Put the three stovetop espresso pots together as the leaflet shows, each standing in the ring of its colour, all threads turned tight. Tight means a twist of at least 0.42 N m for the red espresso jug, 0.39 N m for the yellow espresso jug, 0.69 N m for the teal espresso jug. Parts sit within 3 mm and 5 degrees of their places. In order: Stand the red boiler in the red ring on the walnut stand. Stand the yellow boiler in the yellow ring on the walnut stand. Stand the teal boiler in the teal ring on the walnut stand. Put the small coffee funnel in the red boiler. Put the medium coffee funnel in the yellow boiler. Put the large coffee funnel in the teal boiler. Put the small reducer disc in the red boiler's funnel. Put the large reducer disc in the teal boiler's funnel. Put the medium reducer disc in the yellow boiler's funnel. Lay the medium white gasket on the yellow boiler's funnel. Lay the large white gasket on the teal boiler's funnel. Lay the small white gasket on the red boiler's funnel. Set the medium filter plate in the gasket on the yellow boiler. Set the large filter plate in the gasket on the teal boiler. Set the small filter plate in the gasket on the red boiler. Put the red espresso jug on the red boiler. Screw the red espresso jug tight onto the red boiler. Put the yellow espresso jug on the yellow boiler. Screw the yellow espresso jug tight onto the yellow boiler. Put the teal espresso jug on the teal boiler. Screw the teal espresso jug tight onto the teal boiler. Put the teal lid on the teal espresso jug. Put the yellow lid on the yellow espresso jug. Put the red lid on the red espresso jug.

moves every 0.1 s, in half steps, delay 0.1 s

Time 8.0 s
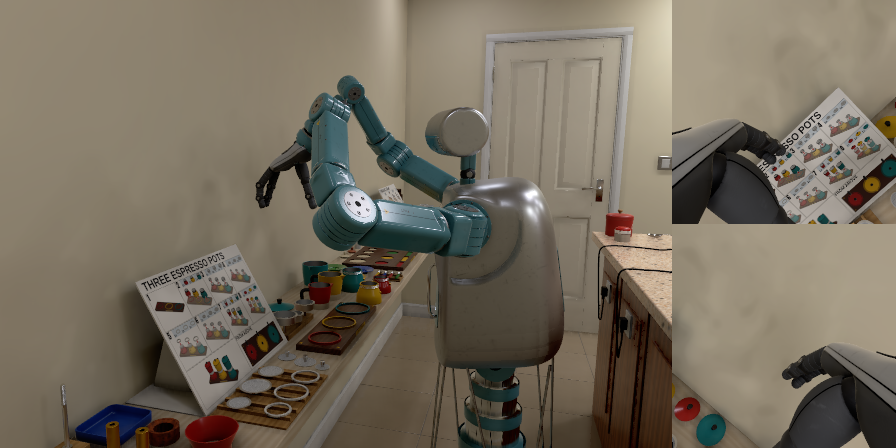C509 R487513662500600500405500531096t515489623i524603625m506605625e550515688 L475535552500600500594500465096t515511623i524397625m506395625e505534489

R552562562500486500500t500513500i500491500m500488500e578530591 L530528495500550500500t500487500i500511500m500512500e531526461
R560572572500484500500t500505500m500495500e596536595 L532542495500554500500t500488500i500505500m500511500
R564576575499482498500t500505500m500495500e597550584 L530560495500550500500t500495500i500504500m500505500
R564578575497482499500t500504500i500499500m500498500e596560571 L522588496502538499500t500496500m500505500
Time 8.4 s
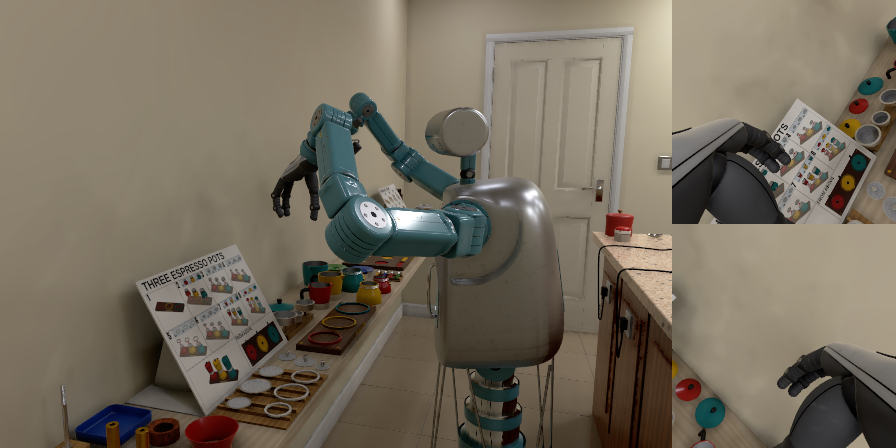C509 R497526674499600501402499521072t515503624i524589626m506591625e565522706 L481541551500600500576500435070t515496624i524412625m506410625e512539480

R562578575497484499500t500510500i500496500m500495500 L514610497502526499500t500495500i500503500m500502500
R564576575499484498500t500502500i500499500m500499500 L508620497t500498500i500501500
R564576575499482498500t500499500m500499500 L504620499499504498500t500495500i500503500m500502500
R564576575500482500500 L500622500t500501500i500499500m500501500
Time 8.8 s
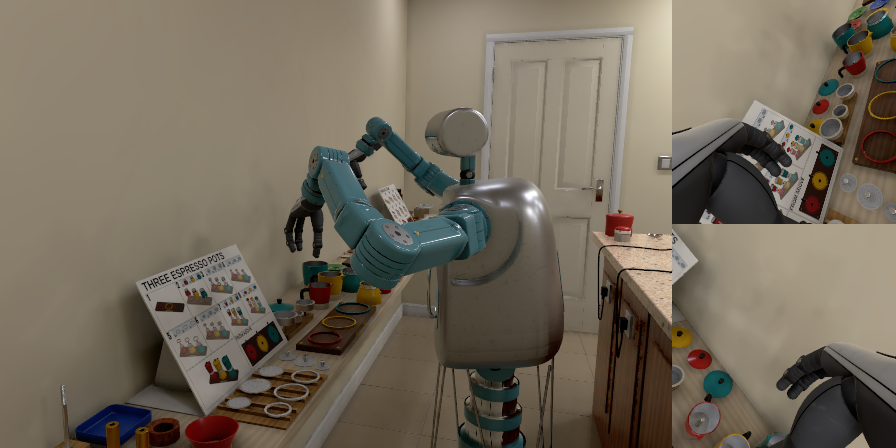C509 R513545692500600500400500507064t515509624i524586626m506588625e593538720 L484567550500600500561500420061t515491624i524415625m506414625e525548469

R562576575500484500500i500501500 L500622500i500499500
R562576575499484498500 L499618498i500499500
R564576575499484498500 L499608498
R564578575500484500500 L500584500
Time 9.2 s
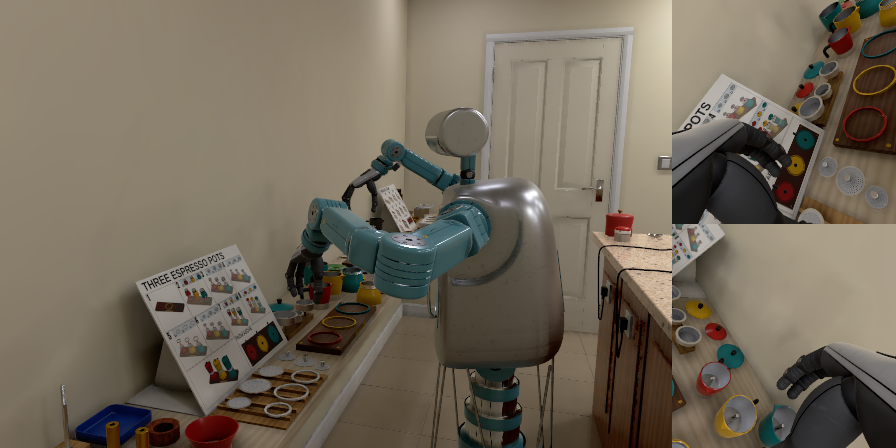C509 R525559706500600500400500496067t515506624i524587626m506588625e612544721 L484590550500600500560499420061t515491624i524415625m506415625e529550466

R561580574500484500500 L502554499
R554588566500484500500 L500526500
R545600554502486499500 L500508500
R532612540502492499500
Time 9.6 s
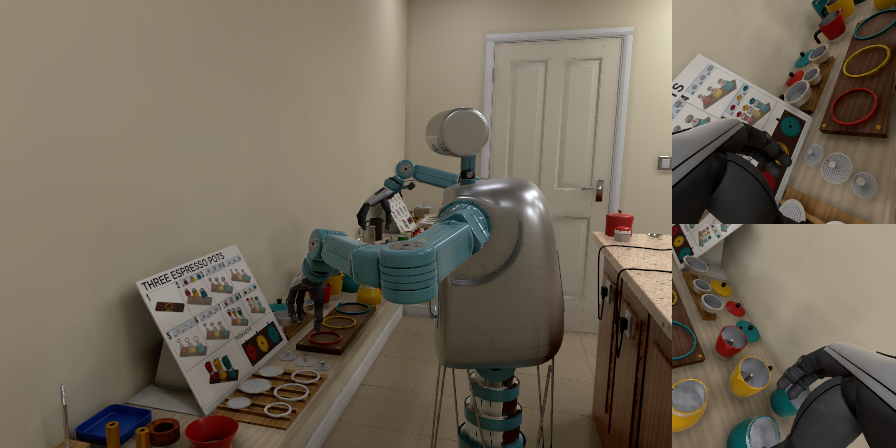C509 R538577721500600499401500484067t515506624i524588626m506588625e630544717 L485603550500600500560500420062t515491624i524415625m506415625e530552466

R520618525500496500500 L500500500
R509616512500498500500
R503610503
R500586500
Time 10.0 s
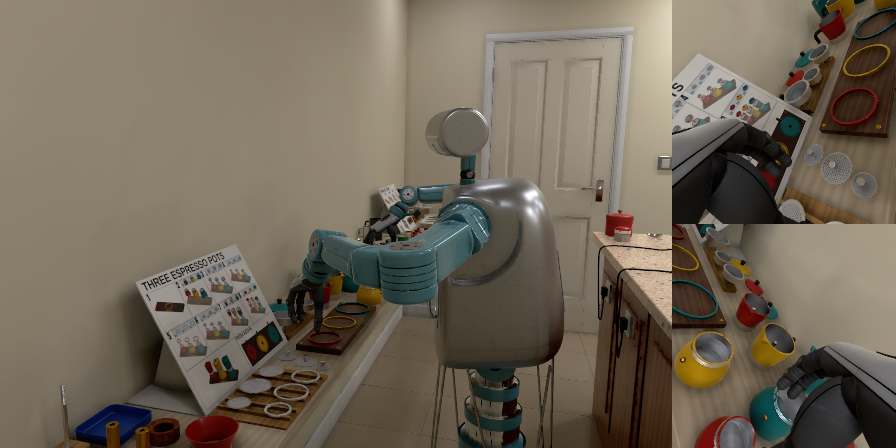C509 R543602727500600500402500479067t515506624i524588626m506588625e634544716 L485603550500600500560500420062t515491624i524415625m506415625e530553466

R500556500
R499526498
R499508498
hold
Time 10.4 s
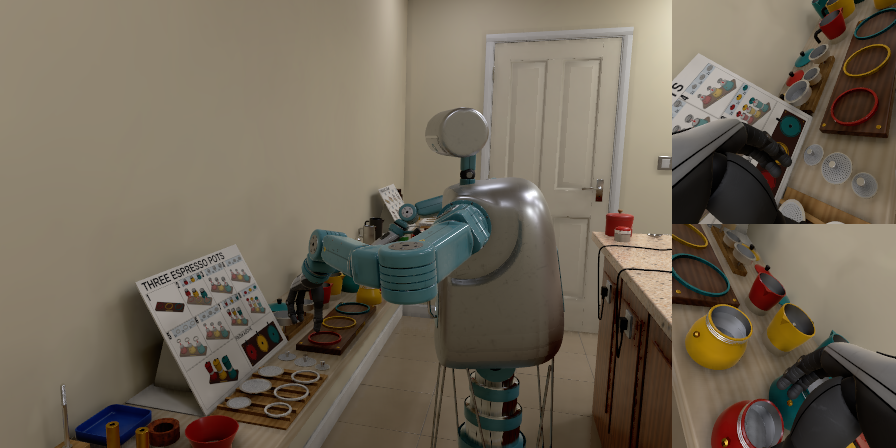C509 R543615727500600500402500479067t515506624i524588626m506588625e631545717 L485603550500600500560500420062t515491624i524415625m506415625e530553466

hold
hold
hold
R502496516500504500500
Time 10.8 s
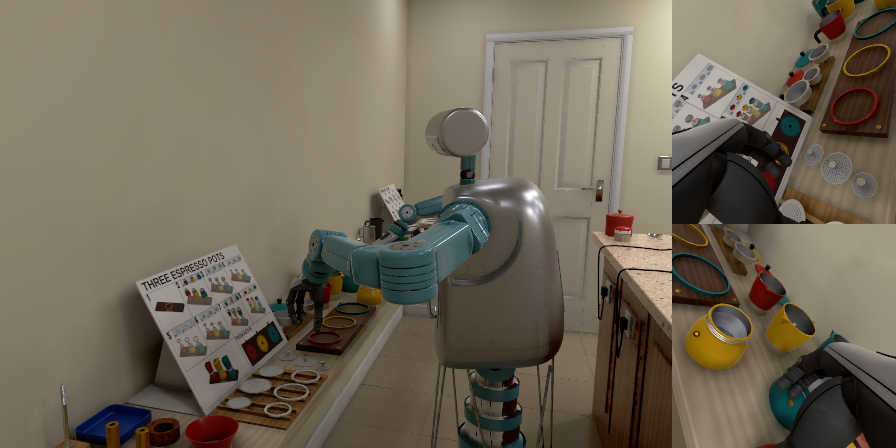C509 R543616727500600500402500479067t515506624i524588626m506588625e631545717 L485603550500600500560500420062t515491624i524415625m506415625e530553466

R506494534500510500500
R509492554500518500500
R510492567500522500500
R507502555500518500500
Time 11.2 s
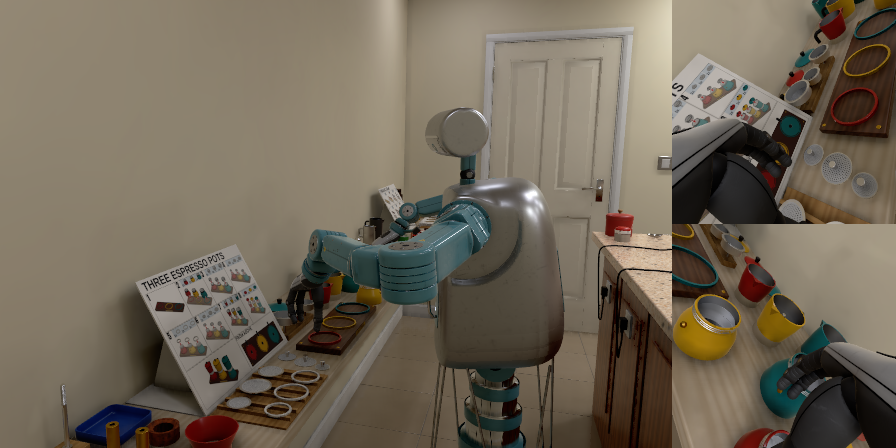C509 R544614734500600500401500487067t515506624i524588626m506588625e632545717 L485603550500600500560500420062t515491624i524415625m506415625e530553466

R504512535500512500500
R504510516
R502504506
hold
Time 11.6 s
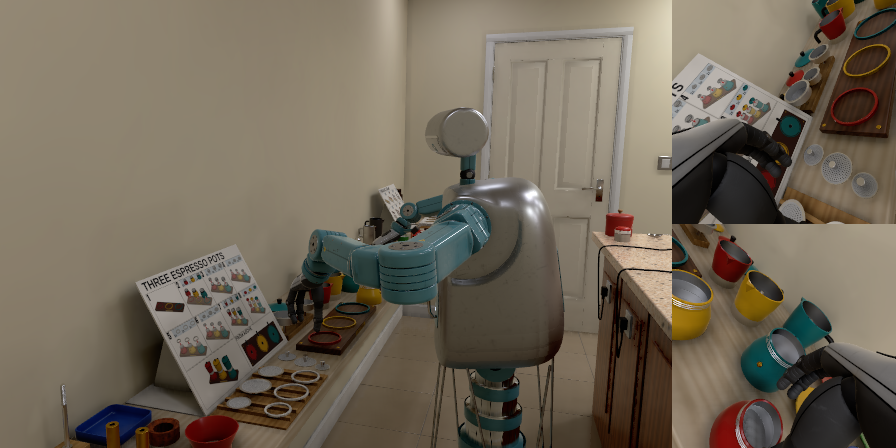C509 R545616742500600499400500496067t515506624i524588626m506588625e631545717 L485603550500600500560500420062t515491624i524415625m506415625e530553466

hold
R499508498502500499500
R499516498
R500522500
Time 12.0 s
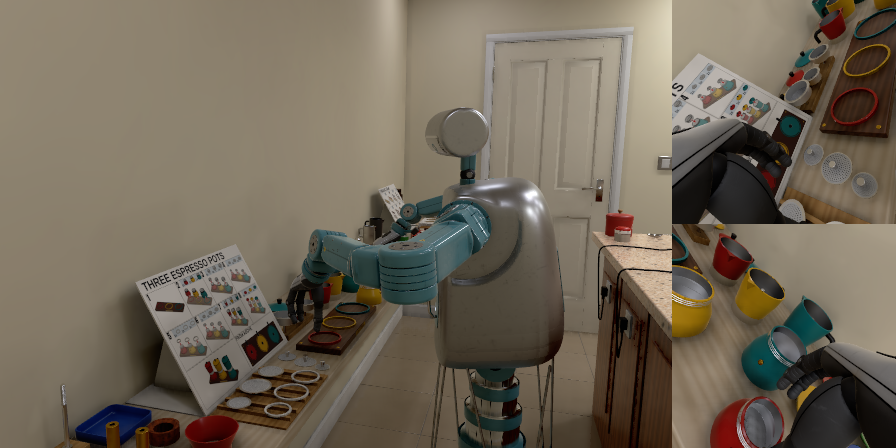C509 R546617742500600500400500496067t515506624i524588626m506588625e631545717 L485603550500600500560500420062t515491624i524415625m506415625e530553466

R500522500t500503500i500498500m500497500
R500520500t500508500i500493500m500492500
R500518500t500501500i500498500m500496500
R500512500t500506500i500498500m500498500
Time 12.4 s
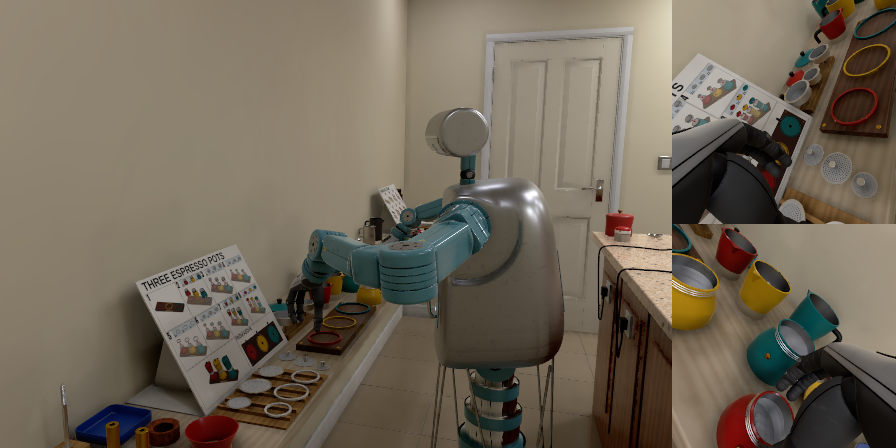C509 R546621742500600500400500496058t515510624i524584626m506583625e629546718 L485603550500600500560500420062t515491624i524415625m506415625e530553466

R500506500t500501500i500498500m500498500
Rt500504500i500496500m500495500
Rt500504500i500495500
Rt500504500i500495500m500496500
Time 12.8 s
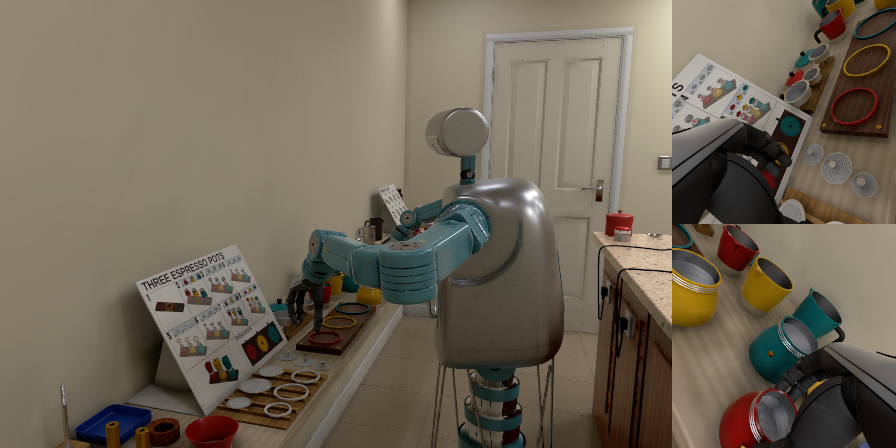C509 R546623742500600500400500496053t515513624i524581626m506580625e629546718 L485603550500600500560500420062t515491624i524415625m506415625e530553466

Rt500501500i500499500m500499500
Rt500508499i500497499m500495499
Rt501516498i499494499m500492498
Rt501520497i499491499m500491498
Rt501518497i499492499
Rt501518497i499490499m500489498
Rt501516497i499491499m500490498
Rt501515498i499492499
Rt500514498i500493499m500492498
R502488499t500512498i500494499m500493498
R502470499t500511498
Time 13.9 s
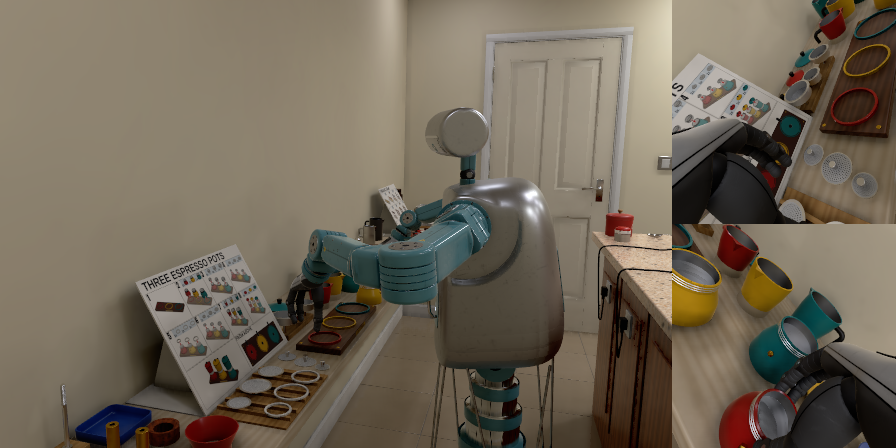C509 R546623742500600500400500496047t515516624i524578625m506577625e629546718 L485603550500600500560500420062t515491624i524415625m506415625e530553466

R498440494i499495500m500494499
R493412481t501511499i499496500e524490491
R485408454t501512499e523496492
R473430420500502500500
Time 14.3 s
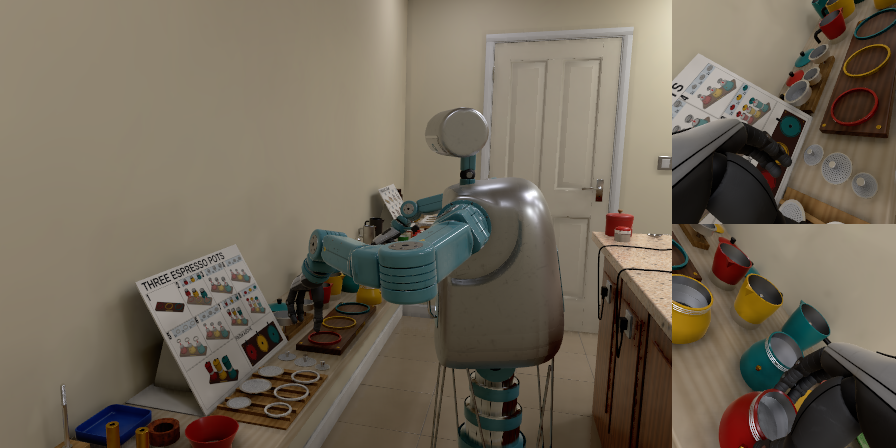C509 R545611740500600500400500496048t515515624i524578626m506577626e632545716 L485603550500600500560500420062t515491624i524415625m506415625e530553466

R463462394
R459490383
R458502379498502501500t500510499
R460506378
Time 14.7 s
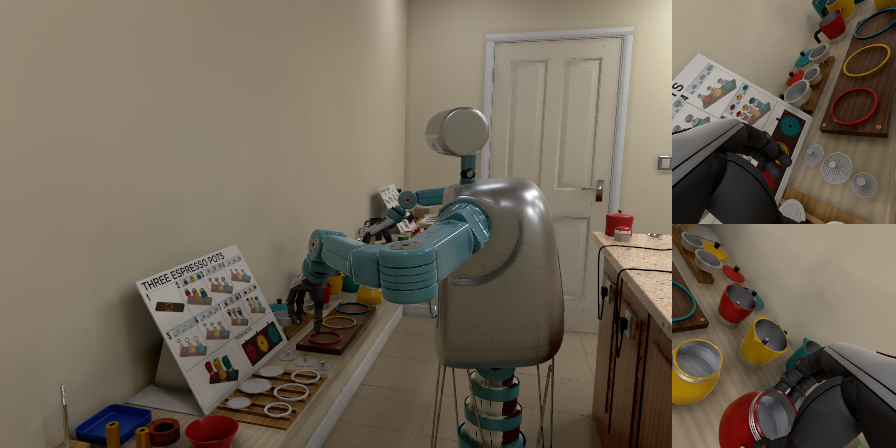C509 R538601720500600501400500497048t515515624i524578626m506578626e633544716 L485603550500600500560500420062t515491624i524415625m506415625e530552466

R460506378498502501500
R459506381
R459506381500502500500
R460506378
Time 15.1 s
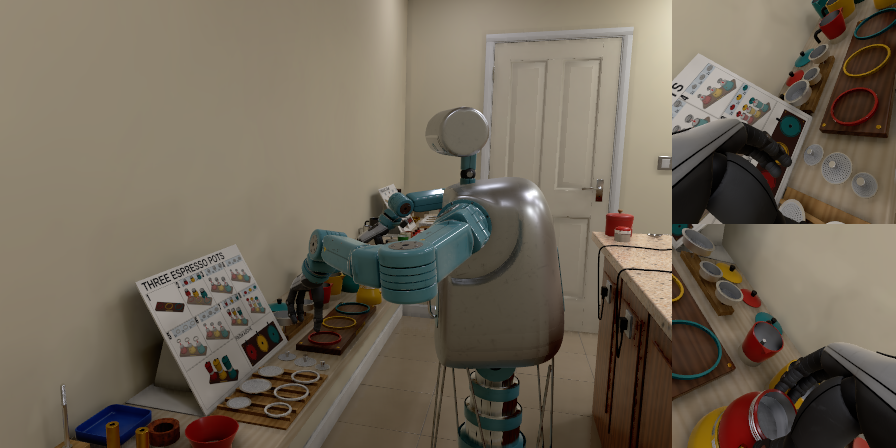C509 R529603694500600501400500499048t515515624i524578626m506577626e621548720 L485603550500600500560500420062t515491624i524415625m506415625e530552466

R460506378498502501500e379534502
R459506381498504501500e366532489
R459504381
R460506378
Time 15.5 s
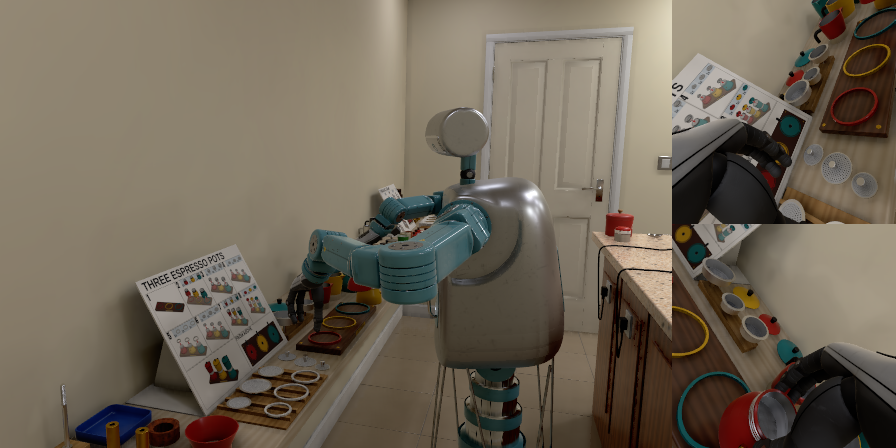C509 R519604668500600501400500501048t515515624i524578626m506577626e595555721 L485603550500600500560500420062t515491624i524415625m506415625e530553466

R460506378500502500500
R460506380e368528425
R459506381500502500500e379520412
R460506378e390518402
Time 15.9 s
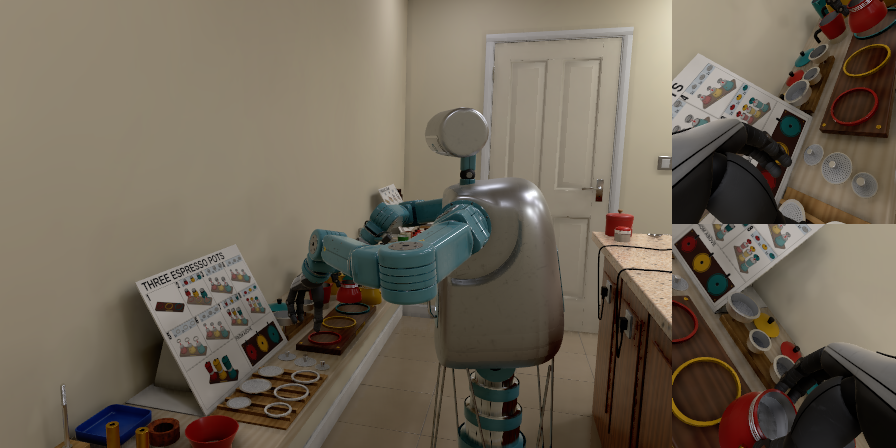C509 R510605642500600501400500502048t515515624i524578626m506577626e564563709 L485603550500600500560500420062t515491624i524415625m506415625e530553466

R460506378e403516393
R460506378499502503500e419512389
R461508382e433508388
R463514386e449508389
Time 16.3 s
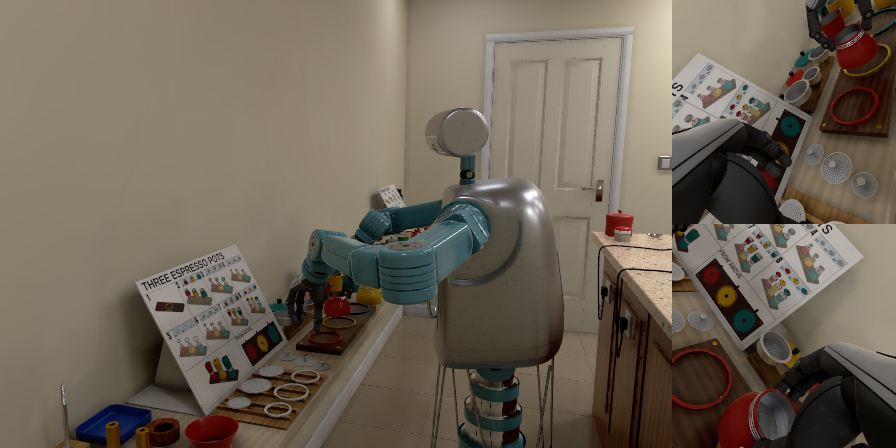C509 R501607616500600501400500504048t515515624i524578626m506577626e543566686 L484603550500600500560500420062t515491624i524415625m506415625e530553466

R470524411500500500500
R485532452
R495530485498500501500
R499516498
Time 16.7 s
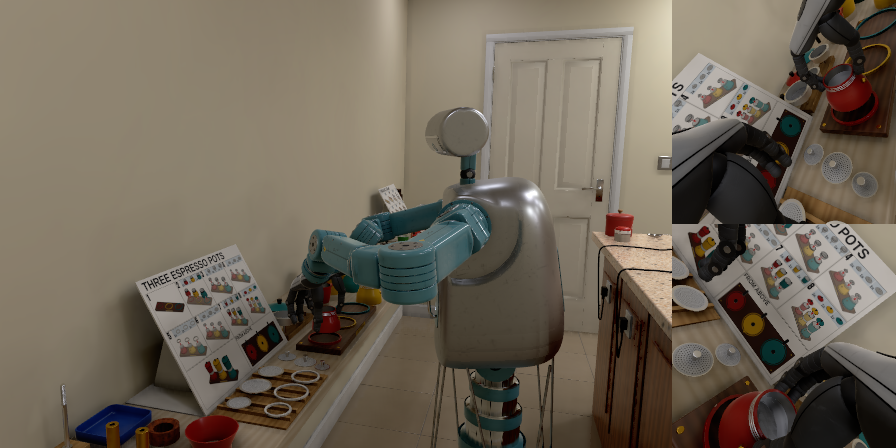C509 R495612597501600501400500505048t515515624i524578626m506577626e535569668 L484603550500600500560500420062t515491624i524415625m506415625e530552466

hold
hold
hold
R498508501498504501500
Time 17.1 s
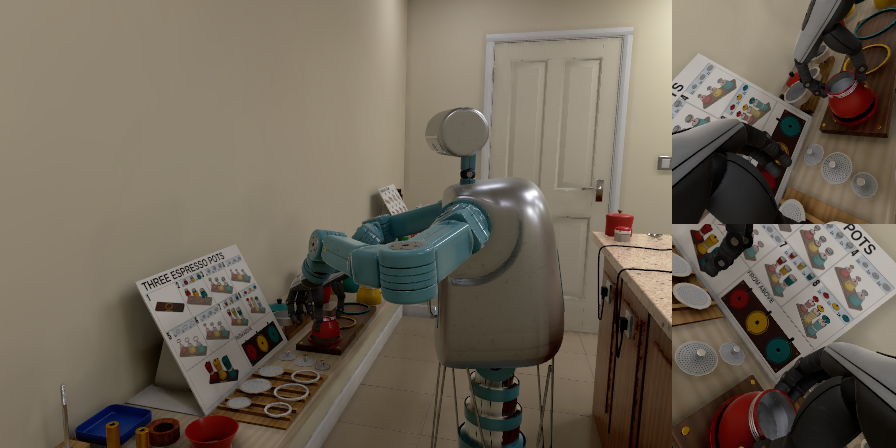C509 R495614597500600501400500505048t515515624i524578626m506577626e535570668 L485603550500600500560500420062t515491624i524415625m506415625e530552466

R496518501498506501500
R496520501
R499516503500502500500t501507499i499497499m500496499
R501510502t500502500i500499500m500499500
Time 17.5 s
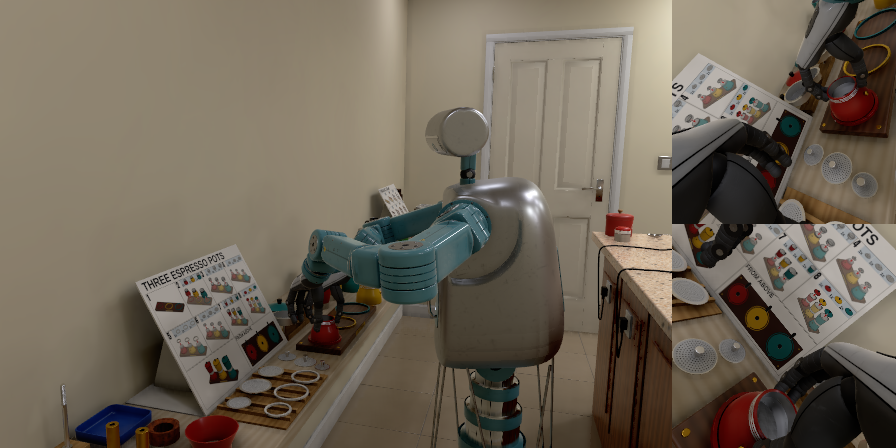C509 R494617597500600500400500507048t515515624i524578626m506578626e536572667 L485603550500600500560500420062t515491624i524415625m506415625e530552466

R500506500t500499500i500501500m500501500
Rt500499500i500502500
Rt500498500i500502500m500502500
Rt500498500i500503500m500503500
